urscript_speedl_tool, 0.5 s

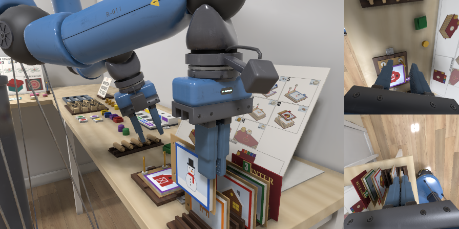R 51 159 317, 1 100 0, -86 0 -51, 7. L -58 209 606, 29 95 13, 92 -32 24, 38. Base. Camera 317, 0 26 97, 100 2 0

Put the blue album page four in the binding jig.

speedl(in_tool([-0.080, -0.093, -0.091, 0.22, -0.37, 0.29]), a=5) # right
rq_move(244) # right
speedl(in_tool([0.109, 0.097, -0.036, -0.83, 0.10, 0.75]), a=5) # left
rq_move(17) # left
set_base([0.000, 0.000, 0.000])
